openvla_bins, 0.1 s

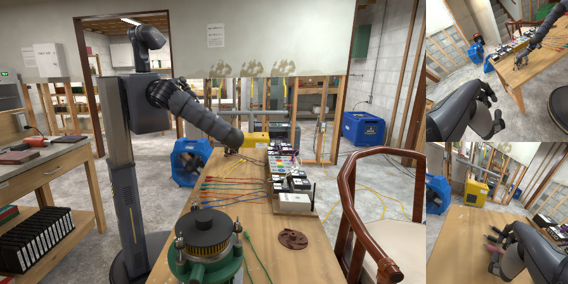R 103 82 1491, -7 82 57, 63 -40 66, 11, tips 17 28 106, 18 65 108, 7 44 74, -10 40 66, -21 39 60. L -153 -259 1738, -6 100 4, -95 -6 30, 8, tips 17 -31 106, 18 -63 108, 6 -43 74, -10 -41 66, -22 -39 59. Base. Camera 532, -3 -95 -30

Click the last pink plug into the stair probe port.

127 132 128 128 128 128 29 128 128 128 128 128 128 128 128 128 128 128 128 128 128 128 128 128 128 128 128 128 21 128 128 128 128 128 128 128 128 128 128 128 128 128 128 128 128 128 128
